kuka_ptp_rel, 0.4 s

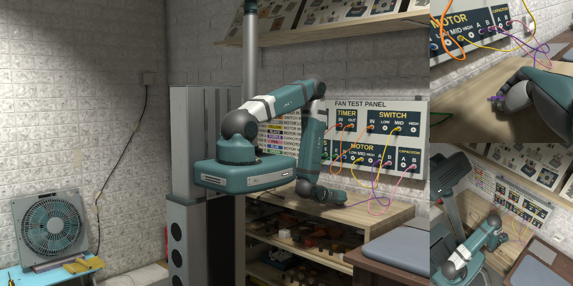R joints -84 64 125 -74 70, 76 519 11, -50 70 -51, 82 58 0, 0, tips 16 35 124, 16 57 125, 7 43 66. Torso joints 660. Base. Camera 899 -829 457, -75 65 -14, 66 75 -1

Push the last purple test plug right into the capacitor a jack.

PTP_REL {A1 0.15, A2 -1.90, A3 1.70, A4 -0.01, A5 -0.12}
GRIP(0.2)
SET_thumb({thumb_x 0.1, thumb_y 4.7, thumb_z -2.1})
SET_index({index_x 0.8, index_y -5.4, index_z -2.2})
SET_middle({middle_x 0.1, middle_y 1.0, middle_z -1.8})
